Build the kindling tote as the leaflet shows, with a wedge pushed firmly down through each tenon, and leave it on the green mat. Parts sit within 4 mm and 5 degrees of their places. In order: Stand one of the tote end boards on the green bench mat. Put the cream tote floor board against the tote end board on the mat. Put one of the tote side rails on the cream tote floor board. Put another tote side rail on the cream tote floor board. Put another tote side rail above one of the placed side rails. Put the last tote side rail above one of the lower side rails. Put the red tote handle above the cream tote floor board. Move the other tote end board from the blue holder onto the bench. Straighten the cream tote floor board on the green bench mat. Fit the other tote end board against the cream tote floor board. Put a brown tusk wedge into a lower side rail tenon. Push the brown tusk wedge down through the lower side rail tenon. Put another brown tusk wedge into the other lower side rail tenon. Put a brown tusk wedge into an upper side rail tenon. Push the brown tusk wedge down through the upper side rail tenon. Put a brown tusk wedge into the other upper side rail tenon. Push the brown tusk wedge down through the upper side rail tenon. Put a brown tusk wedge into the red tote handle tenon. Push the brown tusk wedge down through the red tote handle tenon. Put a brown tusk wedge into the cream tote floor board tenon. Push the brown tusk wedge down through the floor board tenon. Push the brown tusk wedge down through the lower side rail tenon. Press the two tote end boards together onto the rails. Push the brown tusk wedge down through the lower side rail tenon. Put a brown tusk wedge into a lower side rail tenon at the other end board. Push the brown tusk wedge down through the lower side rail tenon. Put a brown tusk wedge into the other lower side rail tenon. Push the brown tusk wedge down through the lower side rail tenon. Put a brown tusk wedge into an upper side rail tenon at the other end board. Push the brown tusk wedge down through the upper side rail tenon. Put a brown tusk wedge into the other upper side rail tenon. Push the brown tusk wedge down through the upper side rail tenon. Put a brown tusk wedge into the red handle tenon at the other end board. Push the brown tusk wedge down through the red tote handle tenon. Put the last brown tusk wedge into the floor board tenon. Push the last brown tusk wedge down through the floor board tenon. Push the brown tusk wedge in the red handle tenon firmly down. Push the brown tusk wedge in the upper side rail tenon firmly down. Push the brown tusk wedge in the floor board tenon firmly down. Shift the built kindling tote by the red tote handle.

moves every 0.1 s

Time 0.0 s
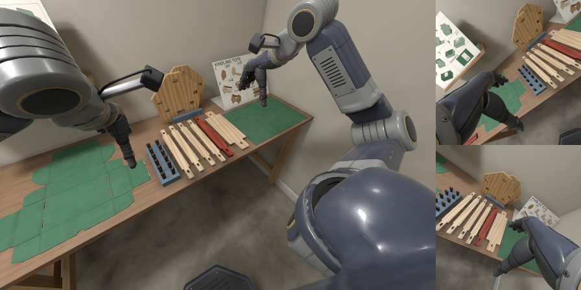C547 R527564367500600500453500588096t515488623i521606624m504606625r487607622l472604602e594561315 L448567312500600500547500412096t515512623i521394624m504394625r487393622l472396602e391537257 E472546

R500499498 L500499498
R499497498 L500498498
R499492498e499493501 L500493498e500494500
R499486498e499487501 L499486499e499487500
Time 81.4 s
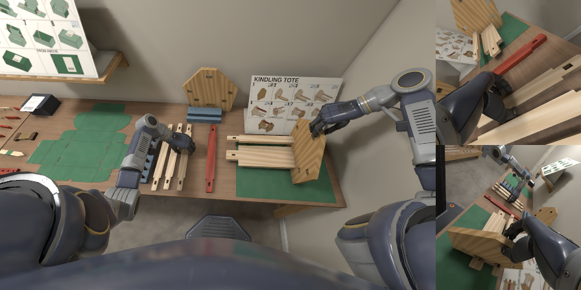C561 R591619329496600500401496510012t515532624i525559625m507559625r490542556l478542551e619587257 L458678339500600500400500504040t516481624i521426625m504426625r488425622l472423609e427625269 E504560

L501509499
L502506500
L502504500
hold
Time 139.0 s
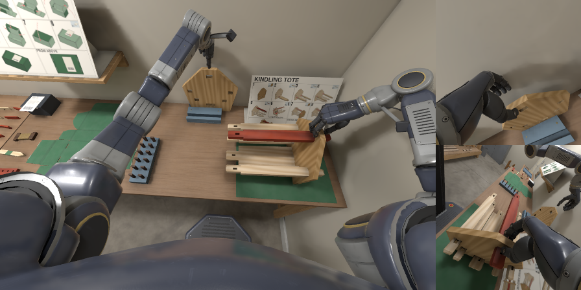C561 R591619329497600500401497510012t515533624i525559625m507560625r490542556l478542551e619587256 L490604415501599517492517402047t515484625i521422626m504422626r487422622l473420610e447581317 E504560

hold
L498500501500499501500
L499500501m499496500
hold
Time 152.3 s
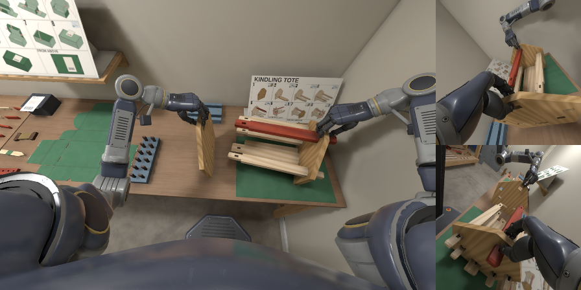C561 R597619329488599501401488510011t520535623i526563626m507560625r490542556l478542551e619587257 L482614338535594501408534479012t510470624i524445625m506440626r490457556l478459551e420619277 E504560

L470491514501486501500e490499494
L475494515499484502500e491498496
L479495517499483502500e494499497
L482496517500483503500
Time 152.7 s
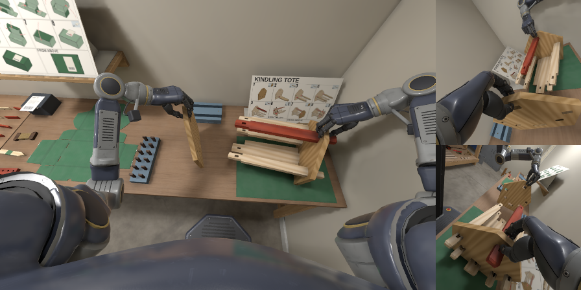C561 R597619329488599501401488510011t520535623i526563626m507560625r490542556l478542551e620587257 L469611346531595509415532458012t510469624i524445625m506440626r490457556l478459551e417619275 E504560

L482496516500484503500
L481496517499484503500
L481497517499483503500
L482498517500483502500
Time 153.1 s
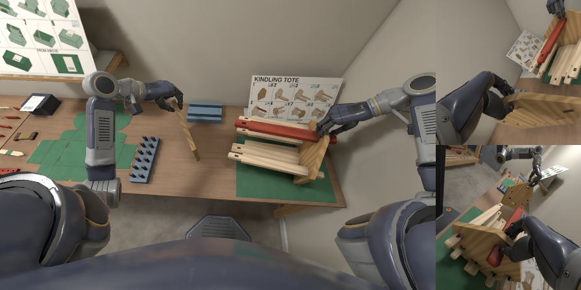C561 R597619329488599501401488510011t520535623i526563626m507560625r490542556l478542551e620587257 L460611354524596514427527437012t510469624i524445625m506440626r490457556l478459551e416618275 E504560

L483499518500483502500
L483501519499483502500
L483502519499483502500
L483503519500483501500
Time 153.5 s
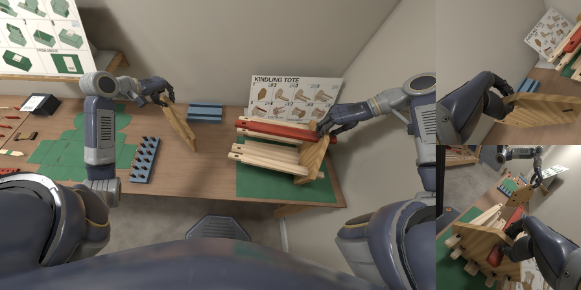C561 R597619329488599501401488510011t520535623i526563626m507560625r490542556l478542551e620587257 L451613362517597518446525420012t510469624i524445625m506440626r490457556l478459551e416618275 E504560

L484502519500484501500
R504507500 L485502517499485501500
L489501512500489501500
L494500507500493501500
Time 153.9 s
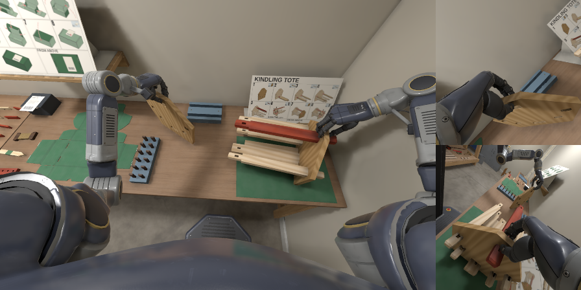C561 R597619329488599500401488510011t520535623i526563626m507560625r490542556l478542551e620587256 L444615370512597520464523410012t510470624i524445625m506440625r490457556l478459551e417618276 E504560

L499498503
hold
L502497499501500501500
L502497499
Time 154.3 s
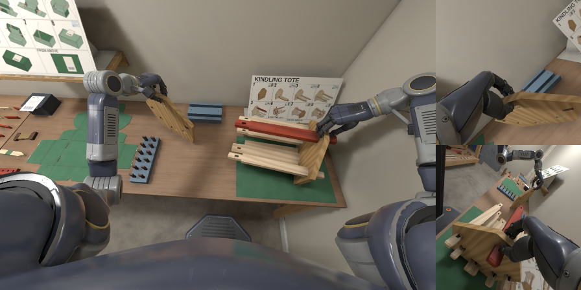C561 R597619329488599501401488510011t520535623i526563626m507560625r490542556l478542551e620587256 L443615371511597521467523409012t510470624i524445625m506440626r490457556l478459551e417618277 E504560

hold
hold
hold
L503497500
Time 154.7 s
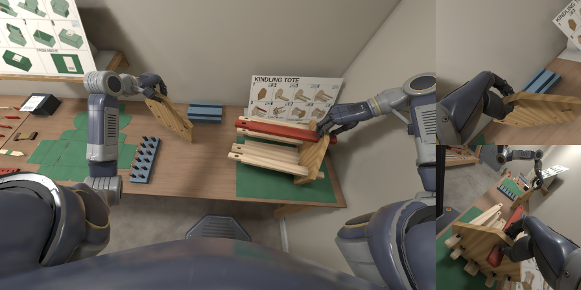C561 R597619329488599501401488510011t520535623i526563626m507560625r490542556l478542551e620587257 L443615371511597521467523409012t510470624i524445625m506440625r490457556l478459551e417618277 E504560

hold
hold
hold
L502499500
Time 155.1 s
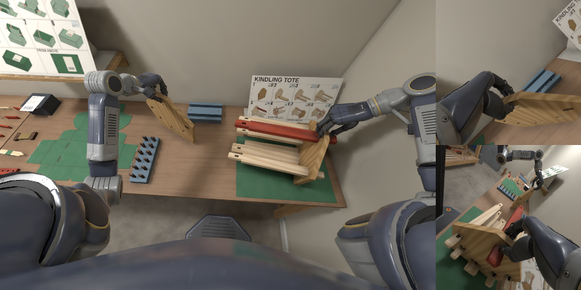C561 R597619329488599501401488510011t520535623i526563626m507560625r490542556l478542551e620587257 L443615371511597521467523409012t510470624i524445625m506440626r490457556l478459551e417618277 E504560

L502501500
L502505499
L502507498
L502506499
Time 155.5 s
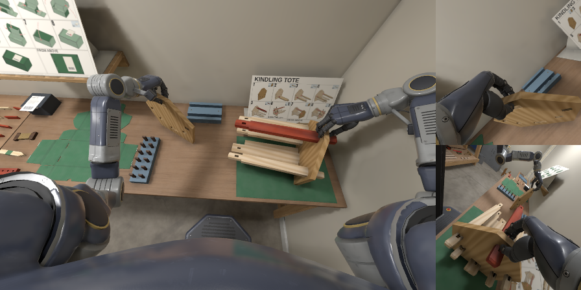C561 R597619329488599501401488510011t520535623i526563626m507560625r490542556l478542551e620587256 L443618371511597521466523409012t510470624i524445625m506440625r490457556l478459551e418619275 E504560

L502503500e498500497
L502502500
L502502500498500501500
L504502503497500502500
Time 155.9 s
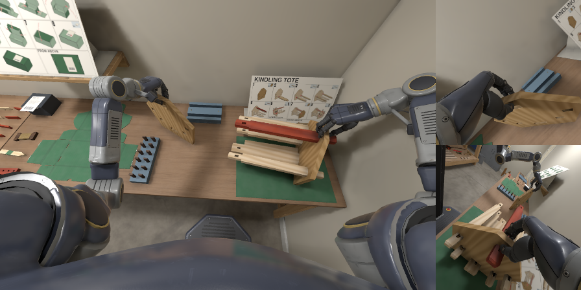C561 R597620329488599501401488510011t520535623i526563626m507560625r490542556l478542551e619587257 L443619372510597521467523409012t510469623i524445625m506440625r490457556l478459551e417618276 E504560

L505501505496500503500
L505501504496500502500
L504501503497500502500
hold
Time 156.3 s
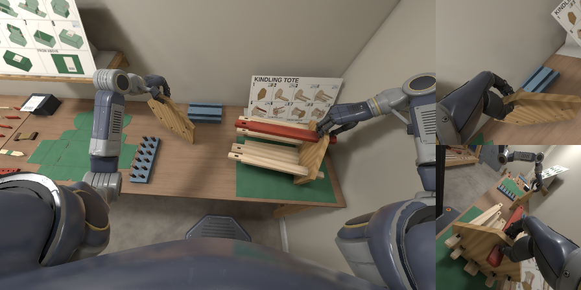C561 R597619329488599501401488510011t520535623i526563626m507560625r490542556l478542551e619587257 L444619374507599516466517408012t510469623i524445625m506440625r490457556l478459551e416616280 E504560

hold
L502503500t508476492i497510496m499511495
L502502501t503492498i499504499m500504499
L502500502t500501500i500499500m500499500
L502499503t500502500i500498500m500498500
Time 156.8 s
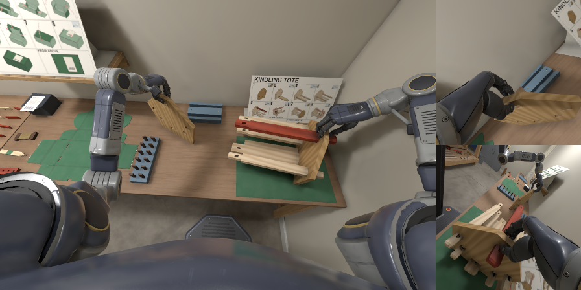C561 R597620329488599501401488510011t520535623i526563626m507560625r490542556l478542551e619587257 L445619374507599515466517408014t510471624i524444626m506439626r490457556l478459551e416615281 E504560

L502499502t500503500i500497500m500497500
L502498501t500503500i500496500m500496500
Lt502510500i500485500m500489500r500502504l500501501
L502497500t503510501i500484500m500489500r500501504l501502505
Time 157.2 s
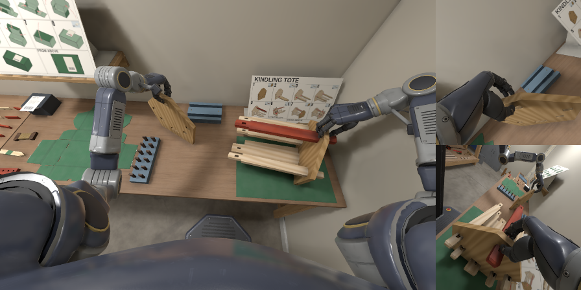C561 R597619329488599501401488510011t520535623i526563626m507560625r490542556l478542551e620587257 L445619375507599515466517408025t511476624i524438626m506434626r490458557l478459551e416615281 E504560

L502492499t504507501r500502507l500501504
L502485499t503501501r500500504l500501503
L503481497499500499500t502498500i499499500r500500503l500500502
L507479493498500497500r500500502
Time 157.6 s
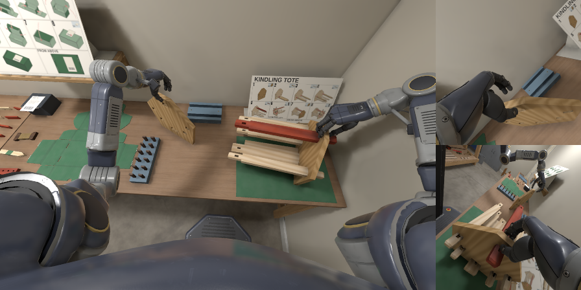C561 R597619329488599501401488510011t520535623i526563626m507560625r490542556l478542551e619587257 L445613374507599515466516407041t515482625i524425626m506426626r490459563l478460556e415613284 E504560

L515479483497500494500r500500502l501500502
L522482472496499491500r500500502
L528487465494499489500r500500502l500500502
L531493464493500487500r500501501
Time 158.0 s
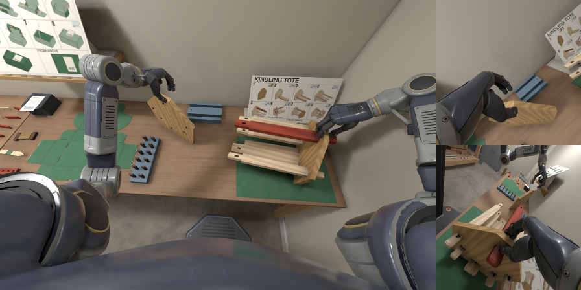C561 R597619329488599501401488510011t520535623i526563626m507560625r490542556l478542551e620587257 L452606365518598510469516406040t515481625i523426626m506426626r490459565l479461558e416614283 E504560

L533505465492500486500r500501501e511516484
L533516468492500485500
L533523470492500485500
L534527471492500485500
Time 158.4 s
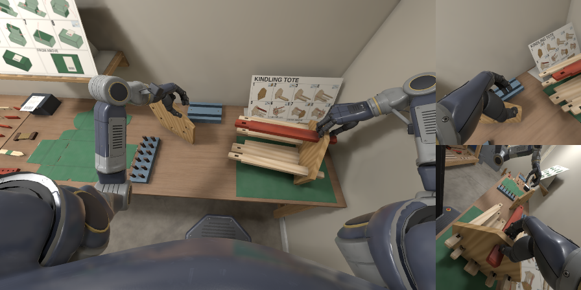C561 R597619329488599501401488510011t520535623i526563626m507560625r490542556l478542551e620587257 L469610348541591498472511405040t515481625i523426626m506426626r490460566l478460559e424623273 E504560

L533527472493500486500
L530525474493500487500
L523519480495500490500
L515512488497500494500
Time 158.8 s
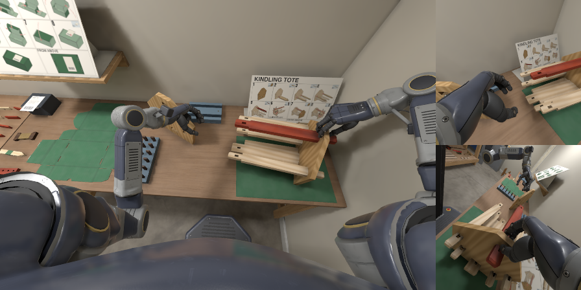C561 R597619329488599501401488510011t520535623i526563626m507560625r490542556l478542551e619587257 L482621337558581490474507404040t515481625i523426626m506426626r490460566l478460559e436630257 E504560

L507506495
hold
L501500500
hold
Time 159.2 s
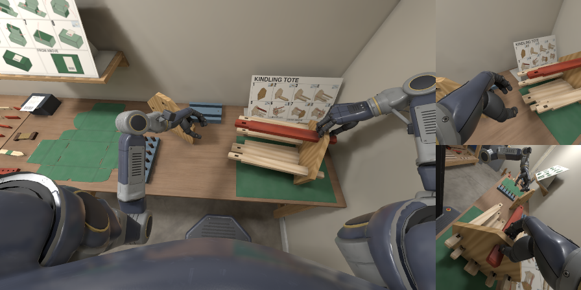C561 R597619329488599501401488510011t520535623i526563626m507560625r490542556l478542551e619587257 L483622335560579489474506404040t515481625i523426626m506426626r490460566l478460559e438631254 E504560

hold
Lt500503501i500495501m500504498
Lt500513502i497485502m499518487
Lt500523500i496477500m499529467
Lt500526498i493479498m500524458
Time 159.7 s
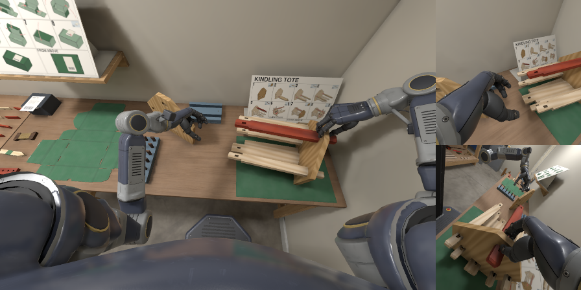C561 R597619329488599501401488510011t520535623i526563626m507560625r490542556l478542551e619587257 L483622335560579489474506404047t515489626i522415627m505438617r490460566l478460559e438631254 E504560

Lt500519497i494484497m501511465
hold
Lm501500493
hold
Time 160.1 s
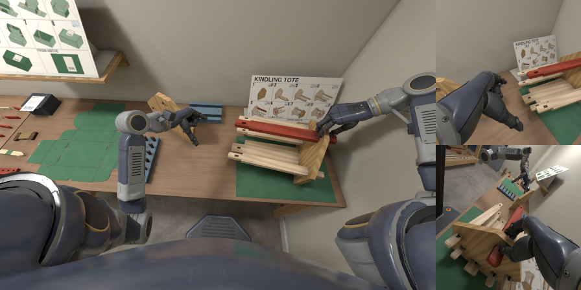C561 R597619329488599501401488510011t520535623i526563626m507560625r490542556l478542551e619587257 L483622335560579489474506404070t515512623i515397624m506456575r490460566l478460559e438631254 E504560

L502501500t501497501i500504501
L505506500t501489501i500512501
L510512500501500501500t500488501i500512500
L517522501502499502500t500488500i500508499
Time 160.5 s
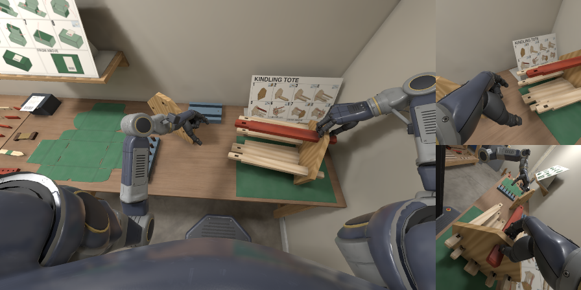C561 R597619329488599501401488510011t520535623i526563626m507560625r490542556l478542551e619587257 L485625335560580489474506404055t515502625i515409626m506456575r490460566l478460559e440631253 E504560

L523531501503498502500t500489500i500507499
L527537501504498503500t500495500
L527539502504498503500i500501500
L526539504t500493500i500506500m500500499r500500499
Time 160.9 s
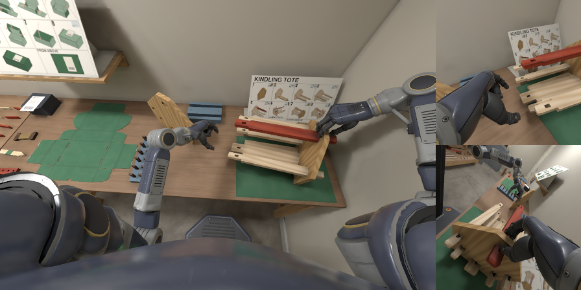C561 R597619329488599501401488510011t520535623i526563626m507560625r490542556l478542551e619587257 L497643337557582495476510403044t515494624i515414625m506456575r490460566l478460559e446631244 E504560

L524539507502499500500t500497500i500501500r499500500
L521540511500498497500t500496500i500506500r500500499
L517541515498498494500t500501500i500498500r500500501
L514538518496499492500
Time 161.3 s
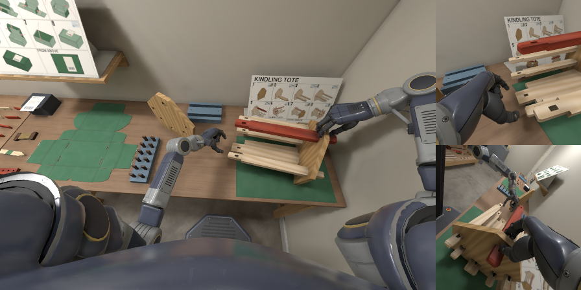C561 R597619329488599501401488510011t520535623i526563626m507560625r490542556l478542551e619587257 L506661342561579494478510403038t515490625i515418625m506456574r490460566l478460559e445631245 E504560

L511533519495500491500
L509527517495500490500l501501501
L508522515495500490500e486495527
L509519513494501491500r500500499e487494530
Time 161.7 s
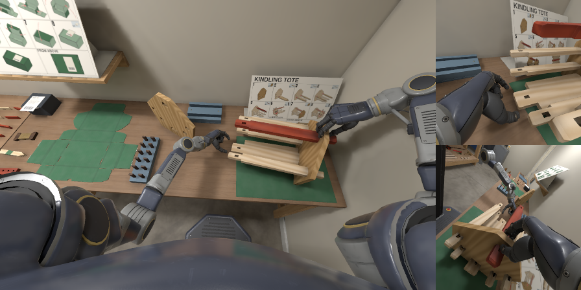C561 R597619329488599501401488510011t520535623i526563626m507560625r490542556l478542551e619587257 L510671348571570488478506403040t515491625i515416625m506456574r490460567l479461560e439630257 E504560

L508516512493502491500e491493530
L508510508494502493500
L505505506497501495500
hold
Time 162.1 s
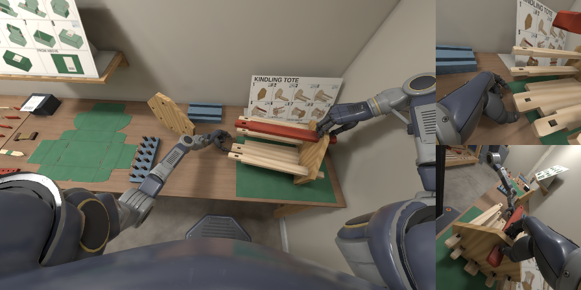C561 R597619329488599501401488510011t520535623i526563626m507560625r490542556l478542551e619587257 L514676351578560481476500403040t515491625i515416625m506456574r490460566l479461560e437628267 E504560

hold
L501500500
hold
hold
L502501499
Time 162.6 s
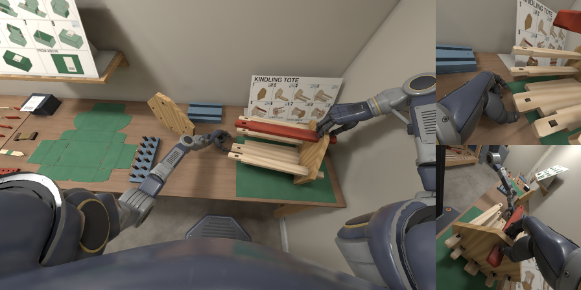C561 R597619329488599501401488510011t520535623i526563626m507560625r490542556l478542551e619587257 L514676351578560481476500403040t515491625i515416625m506456574r490460566l479461560e437628267 E504560

L505502497
L510503495499500500500
L513504494
L514505494
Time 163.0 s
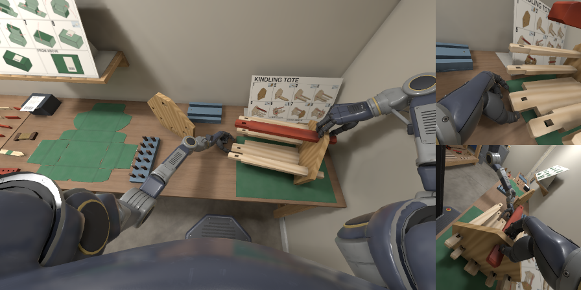C561 R597619329488599501401488510011t520535623i526563626m507560625r490542556l478542551e619587257 L517678350578560480476500403040t515491625i515416625m506456574r490460566l479461560e438628267 E504560

L513505494500500501500
L510504495
L507502497
hold
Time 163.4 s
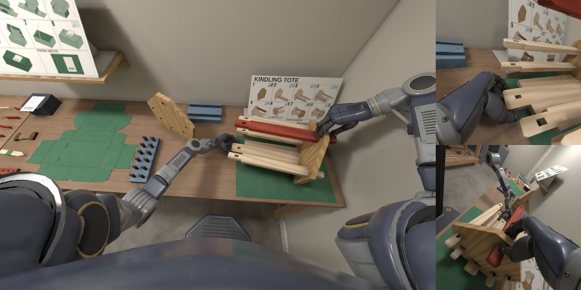C561 R597619329488599501401488510011t520535623i526563626m507560625r490542556l478542551e619587257 L522679348577560480476499403040t515491625i515416625m506456574r490460566l479461560e439628268 E504560

hold
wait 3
L500501500
hold
L500500500
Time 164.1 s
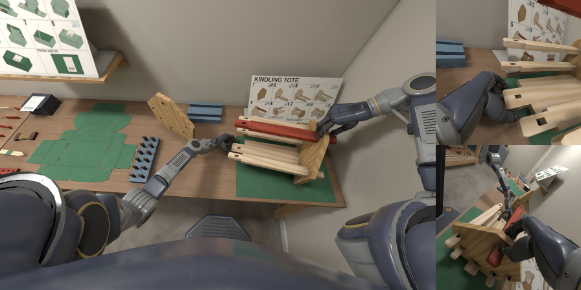C561 R597619329488599501401488510011t520535623i526563626m507560625r490542556l478542551e619587257 L521680348577560480476499403040t515491625i515416625m506456574r490460566l479461560e439628267 E504560

hold
hold
Lt500497500i500505500
Lt500496500
Li500505500
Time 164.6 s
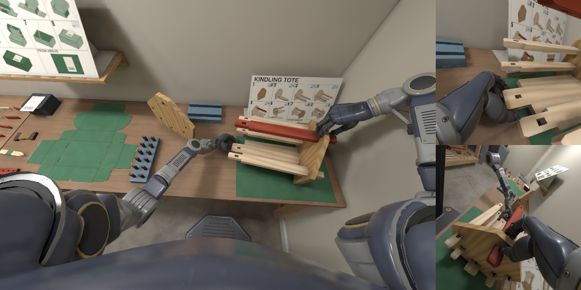C561 R597619329488599501401488510011t520535623i526563626m507560625r490542556l478542551e619587257 L521680348577560480476499403035t515488625i515420625m506456574r490460566l479461560e439628267 E504560

Lt500496500i500505500
Li500505500
Lt500496500i500505500
Lt500496500i500504500
Lt501483497i502516497m500500498r500499498l500499498
Lt502471493i503527492m500500497r500500497l501500497
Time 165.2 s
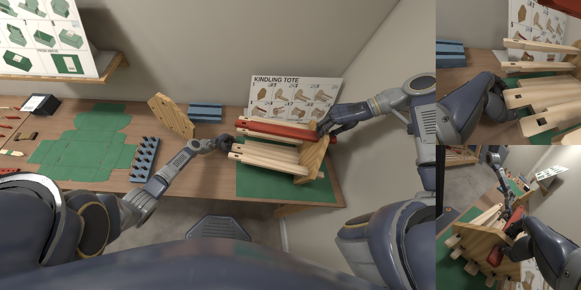C561 R597619329488599501401488510011t520535623i526563626m507560625r490542556l478542551e619587257 L521680348577560480476499403030t515485625i515425625m506456573r490460565l479461559e439628267 E504560

Lt503467491i504531490m500500497r500500497l501500497
Lt502466491i504533490m500500497r500500497l501500497
L500498500m500500497r500500497
L501495500500500501500m500500497r500500497l500500498
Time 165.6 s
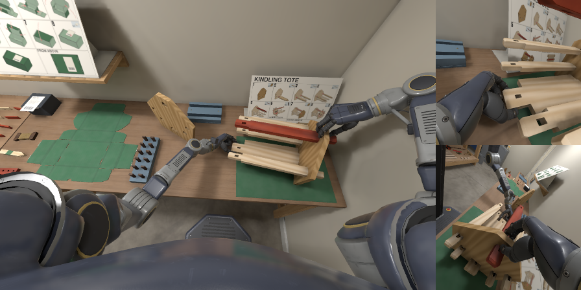C561 R597619329488599501401488510011t520535623i526563626m507560625r490542556l478542551e619587257 L521679348577560480476499403028t515484624i516425625m506456570r490460562l479461556e439628267 E504560

L501492500501501503500m500500497r500500497l500500498
L501489499501501504500
L501489499501500504500i504533489m500500497r500499497l500499498
L501489500501500503500
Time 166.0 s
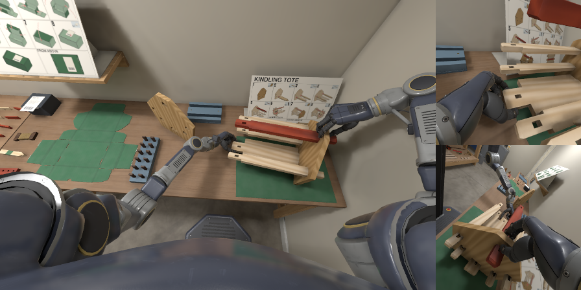C561 R597619329488599501401488510011t520535623i526563626m507560625r490542556l478542551e619587257 L521675348574564481476499403028t515484624i516425625m506456566r490460559l479460553e438628266 E504560

L501490500501501503500m500500497l500499498
L501491500501501503500
L501493500t503466490m500499498r499499499l500499499
L500496499500500501500
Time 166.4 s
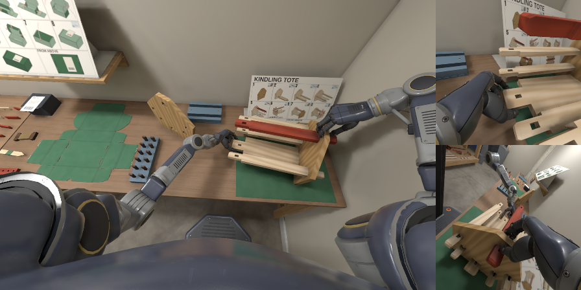C561 R597619329488599501401488510011t520535623i526563626m507560625r490542556l478542551e619587257 L521672348572567481476499403028t516484624i517425626m506456563r490459557l478459551e438628266 E504560

hold
Lt502467491r500498499
L500499500500501500500
hold
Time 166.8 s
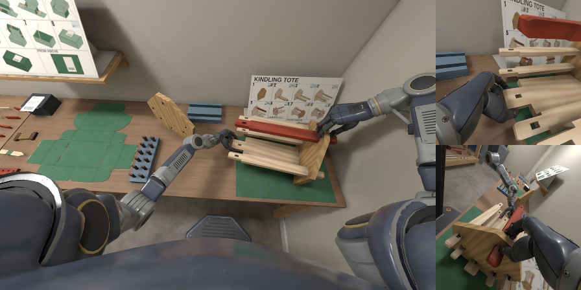C561 R597619329488599501401488510011t520535623i526563626m507560625r490542556l478542551e619587257 L521671348571568482476499403028t516484624i517425626m506455562r490457556l478459551e438628266 E504560

Lt503467491
hold
Lt502467491
Lt501466490
Lt500466490
Lt499466490
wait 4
R501506500
R500504500
R499502499
R499499498
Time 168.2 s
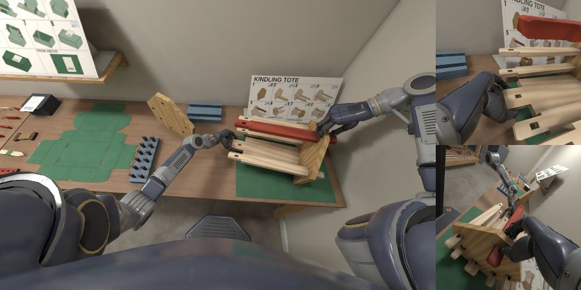C561 R596619328489599500401489510012t520535624i526563626m507560625r490542556l478542551e619587256 L521671347571568481476499403028t515483624i517425626m506455562r490457556l478459551e437628265 E504560

R498496497
R497494496 L499498498
R497492496 L498497495501500500500
R497491496 L496495492501499501500
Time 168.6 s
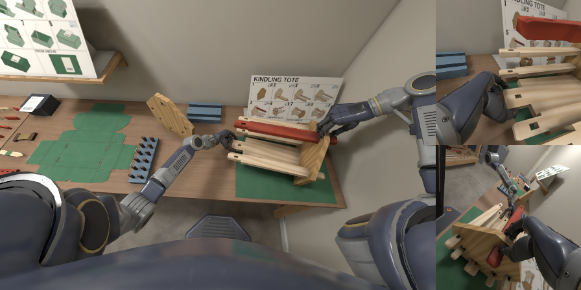C561 R595618327489599500401489510012t519534624i526562626m507559625r490542556l478542551e618587254 L520671346571568482477499403028t515483624i517425626m506455562r490457556l478459551e437629263 E504560

R497492497 L494494490501498501500
L493494490501497501500
R497494499 L494495490501497501500
L494495490501497501500
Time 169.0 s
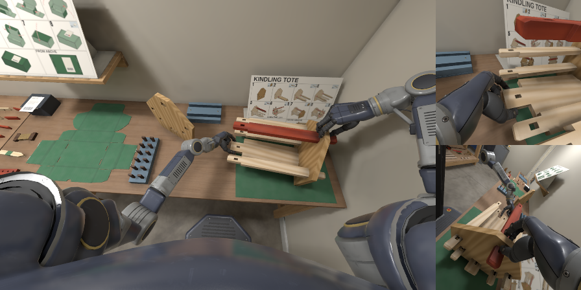C561 R595618327489599500401489510012t519534624i526562626m507559625r490542556l478542551e618587255 L518670343570570486481499402028t515483624i517425626m506455562r490457556l478459551e439630256 E504560

R498491500 L494495489501497501500
L494494489500497501500
L494494489501497501500
L494495489501497501500
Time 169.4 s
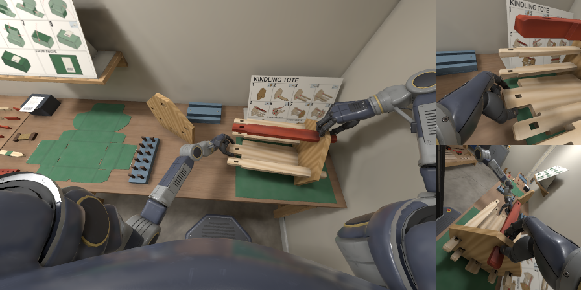C561 R595617327489599500401489510012t518533624i526561626m507560626r490542556l478542551e618587255 L516668338569571490487499401028t515483624i517425626m506455562r490457556l478459551e442631247 E504560

R498495499 L495495489501497501500
L495495490501497501500
L495495490501497501500
R499495499 L495495489501497501500
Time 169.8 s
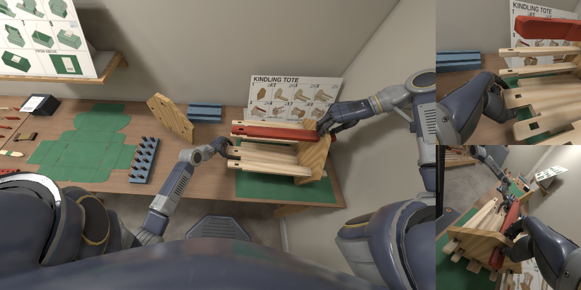C561 R594617328488599500401488510012t517533624i526560626m507560626r490542556l478542551e618587255 L515666334568573495493499400028t515483624i517425626m506455562r490457556l478459551e446631239 E504560

R498495499 L495495489501498501500
R498495499 L495495490500498501500
L496496493500498501500
L497497495501499500500
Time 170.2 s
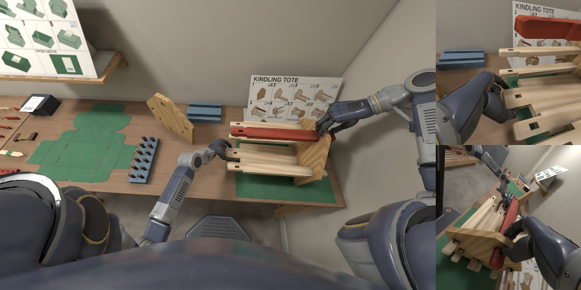C561 R594617328488599500401488510012t516533624i526560626m507560626r490542556l478542551e618587256 L513665332567574497497498400028t515483624i517425626m506455562r490457556l478459551e449630233 E504560

Le505499497
hold
hold
hold
hold
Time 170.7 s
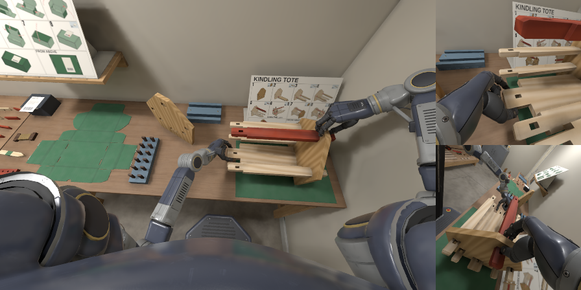C561 R594617328488599500401488510012t516533624i526560626m507560626r490542556l478542551e618587256 L513665331568574497497499400028t515483624i517425626m506455562r490457556l478459551e451630232 E504560

R498495499 L497499498
R497495499 L496499498
R496496498 L495499499
R496497498 L496500499
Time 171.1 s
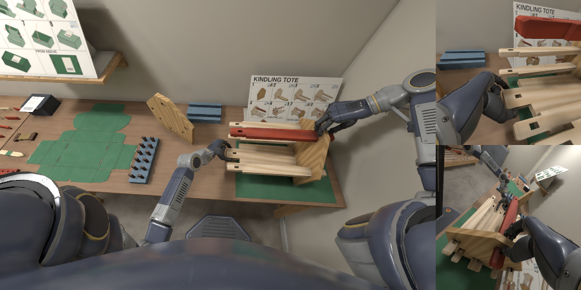C561 R593617328488599500401488510012t516533624i526560626m507560626r490542556l478542551e618587256 L512665331568574497497499400028t515483624i517425626m506455562r490457556l478459551e451630232 E504560

R497497498 L497501498
R498497498 L497501498
R499498498
R499498497 L498500499
